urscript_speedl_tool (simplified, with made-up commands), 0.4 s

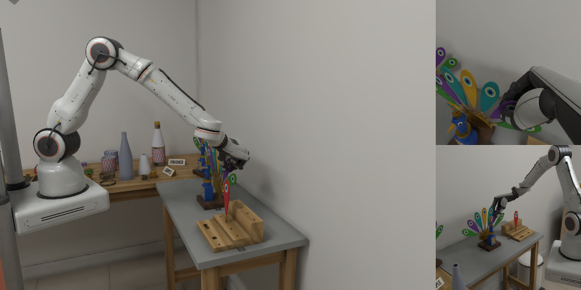R 42 375 1209, -14 86 49, 89 -10 44, 0, tips 21 55 177, 34 77 177, 8 74 177, -14 61 80, -31 59 72. Base. Camera 578, 0 23 97, 100 0 0

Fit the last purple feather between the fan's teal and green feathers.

speedl(in_tool([0.000, 0.000, 0.000, 0.00, 0.00, 0.00]), a=5)
rq_move(237)
set_thumb([0.000, -0.045, 0.011])
set_index([0.004, 0.029, 0.006])
set_middle([0.001, 0.033, 0.007])
set_ring([0.003, 0.000, 0.004])
set_little([-0.004, 0.000, 0.003])
set_base([0.000, 0.000, 0.000])
